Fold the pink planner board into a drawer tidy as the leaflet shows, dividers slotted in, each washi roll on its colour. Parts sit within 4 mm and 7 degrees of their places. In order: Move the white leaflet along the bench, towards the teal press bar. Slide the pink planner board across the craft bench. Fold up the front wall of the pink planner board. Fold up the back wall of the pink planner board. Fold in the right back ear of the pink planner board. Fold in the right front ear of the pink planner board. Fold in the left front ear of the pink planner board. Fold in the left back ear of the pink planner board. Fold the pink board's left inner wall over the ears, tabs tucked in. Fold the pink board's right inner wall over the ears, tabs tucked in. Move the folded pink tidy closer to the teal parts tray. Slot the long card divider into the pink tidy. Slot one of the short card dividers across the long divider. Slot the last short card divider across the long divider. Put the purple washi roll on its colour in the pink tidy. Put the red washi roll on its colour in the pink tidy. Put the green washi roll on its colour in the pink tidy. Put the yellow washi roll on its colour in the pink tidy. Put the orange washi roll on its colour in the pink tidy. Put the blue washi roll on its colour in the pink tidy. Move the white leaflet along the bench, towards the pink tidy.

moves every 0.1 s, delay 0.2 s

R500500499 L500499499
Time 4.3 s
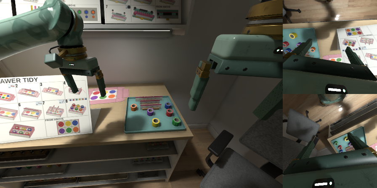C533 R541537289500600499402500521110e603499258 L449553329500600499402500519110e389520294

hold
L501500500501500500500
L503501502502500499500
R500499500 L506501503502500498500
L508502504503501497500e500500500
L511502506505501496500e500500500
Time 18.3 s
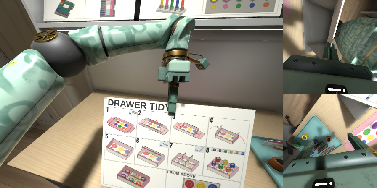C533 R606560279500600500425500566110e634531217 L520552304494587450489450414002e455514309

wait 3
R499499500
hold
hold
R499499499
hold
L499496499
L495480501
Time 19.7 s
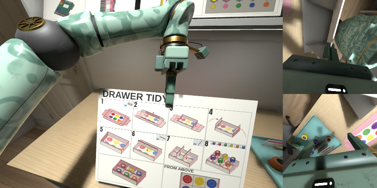C533 R606560279500600500425500566110e633531218 L516543305493587451489450414002e454509307

R495505510500514500482 L452498512499499500500
R494507511500517500500 L455499510499495500500
R494507511500518500489 L459498510500490500500
R495507512501517500500 L463498509500486500500
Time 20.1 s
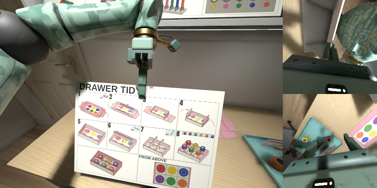C533 R605562282500600500435500576087e633531219 L496541310494587451490450414002e437506307

R495507512501517500488 L466499509499483500500
R494506511500517500500 L468499509498482499500
R494507512500517500489 L467499509499481499500
R494507512501517500500 L467499508500481500500
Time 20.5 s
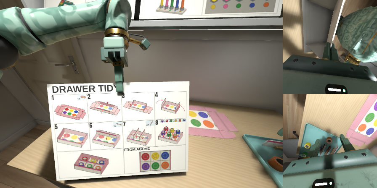C533 R602565287500600500457500590064e633530224 L481541315505587451510450414002e419508305

R495507511501517501488 L467499508499482500500
R495507511501517501500e498499509 L468498509499482500500
R494507512500517500489e497496511 L468499510499482500500
R494506512500517500500e497498512 L467499509500482499500
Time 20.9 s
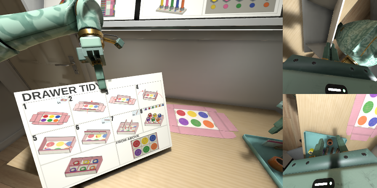C533 R600569292500600500482500598041e632530229 L467541319519587454533450420002e403513301

R495507512500517500488 L467499509500482499500
R495507511501517500500 L467498510499482500500
R495507511501517500490 L468498510499482500500
R495507512501517500500 L467499509500482499500
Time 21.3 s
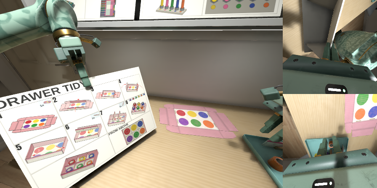C533 R598572298500600499507501600018e631530235 L452541323531587461554451432002e391517294

R494507512500517500494 L467499509500482499500
R494507511500517500500 L467499510499482500500
R495507512501517500500 L467498511499481500500
R495507512501517501500 L467498510500482499500
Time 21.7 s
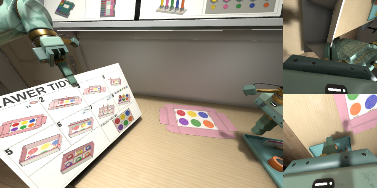C533 R595575303500600499533500594000e630531240 L438541328540587471571450450002e382521287

R495506511500517501500 L466498510500482499500
R495507511500517500500 L466499510500482499500
R495507511501517500500 L466499510500483499500
R495507511501517500500 L462499511500490499500
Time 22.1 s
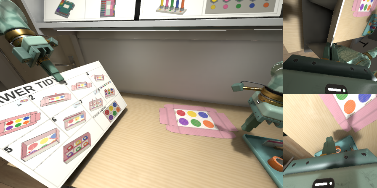C533 R593578309500600500557501582000e628532245 L423541333547587484582450472002e376525281

R495507512500517500500 L458500511500496500500
R494507512500517500500 L462506510
R494507511500517500500 L469512507
R495507511501517500500 L481517504
